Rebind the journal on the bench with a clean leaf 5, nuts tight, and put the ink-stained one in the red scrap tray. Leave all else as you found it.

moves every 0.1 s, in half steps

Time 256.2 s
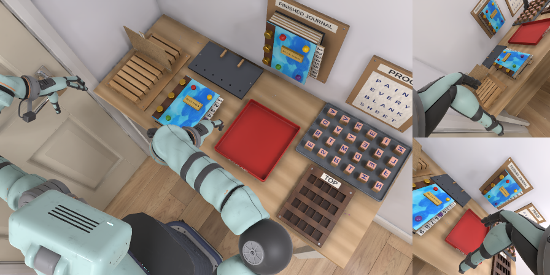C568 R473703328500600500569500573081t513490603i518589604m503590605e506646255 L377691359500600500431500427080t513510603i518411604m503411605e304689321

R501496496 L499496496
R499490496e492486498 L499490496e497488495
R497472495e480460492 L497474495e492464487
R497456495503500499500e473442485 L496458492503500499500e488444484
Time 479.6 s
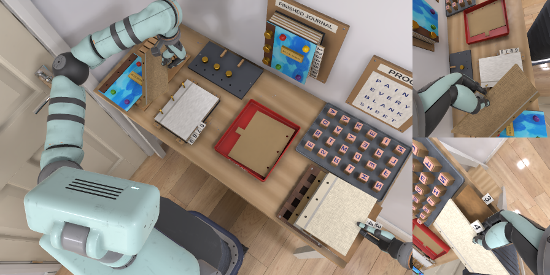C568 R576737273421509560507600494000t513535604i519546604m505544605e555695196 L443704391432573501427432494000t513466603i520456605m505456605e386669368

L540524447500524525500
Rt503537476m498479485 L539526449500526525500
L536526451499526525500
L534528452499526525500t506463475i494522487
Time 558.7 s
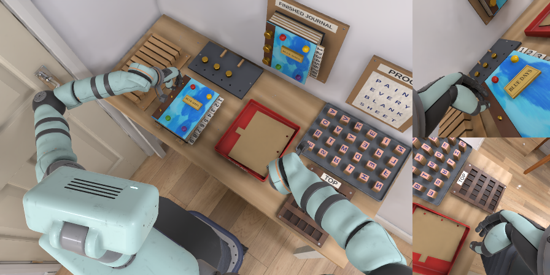C568 R517717307462571560539571441020t513523604i520556605m505556605e550633237 L442738392499600500440500420007t513470604i520450605m506450605e355697358

L505488504501522498500t500512500i500489500m500488500
L510486509500532500500t500512500i500489500m500488500
L515486513500534500500
L518490516500534500500
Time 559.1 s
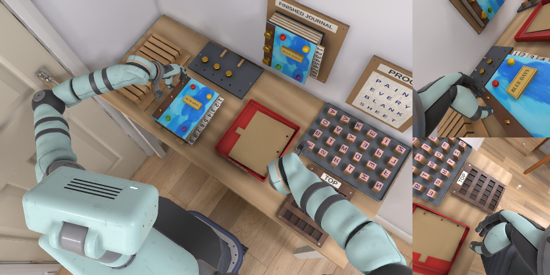C568 R517717307462571560539571441020t513523604i520556605m505556605e550633237 L444736395500600500425500434031t513482604i520439605m506438605e356697358

L521492519500534500500
L524492522501534498500
L526492523501536498500
L530494526502536501500
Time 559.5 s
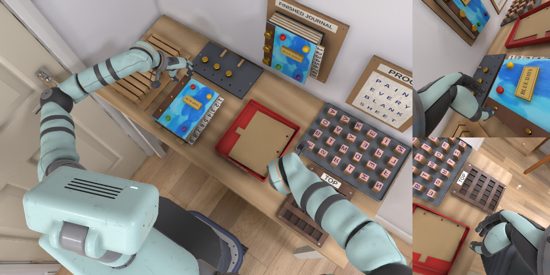C568 R517717307462571560539571441020t513523604i520556605m505556605e550633237 L450734400500600500410500457034t513484604i520438605m506437605e362698361

L531496529502534501500
L531496529500532500500
L533496529502530501500
L539502529
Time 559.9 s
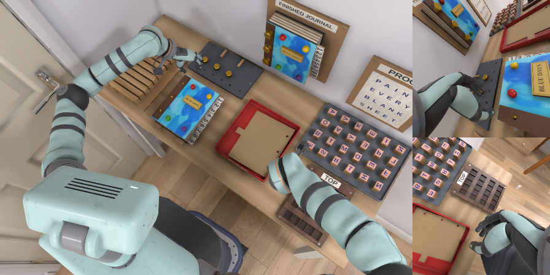C568 R517717307462571560539571441020t513523604i520556605m505556605e550633237 L457734407500600500402500481034t513484604i520438605m506437605e374699364

L545512529502488501500
L553524531500470500500
L561534534501466498500
L561538532503468499500
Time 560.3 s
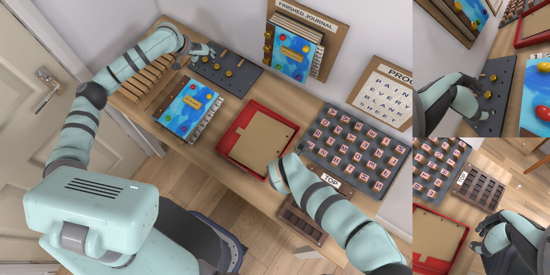C568 R517717307462571560539571441020t513523604i520556605m505556605e550633237 L469740415500600499406500466034t513484604i520438605m506437605e388701365

L552534527504472501500
L534522517504482501500
L515506505503492499500
hold
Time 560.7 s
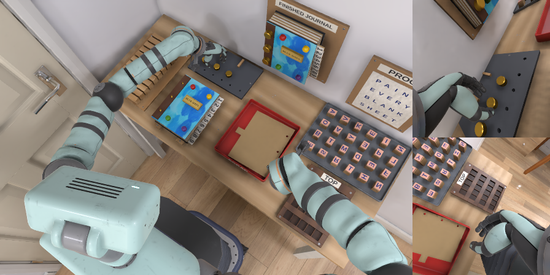C568 R517717307462571560539571441020t513523604i520556605m505556605e550633237 L477746419499600500411499454034t513484604i520438605m506437605e398702364

hold
hold
L498520499
L501540498t500498500i500502500m500502500
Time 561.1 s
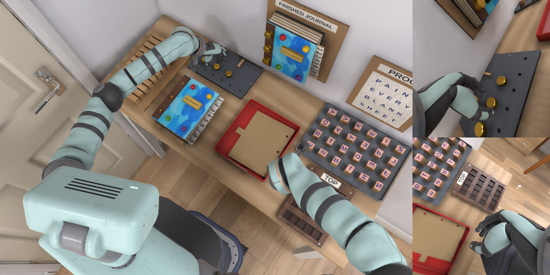C568 R517717307462571560539571441020t513523604i520556605m505556605e550633237 L477747419500600500412500453034t513484604i520438605m506437605e398703364

L501528498t500495500i500504500m500504500
L499508497i500504500m500504500
Lt500496500i500504500m500504500
Lt500497500i500504500m500504500
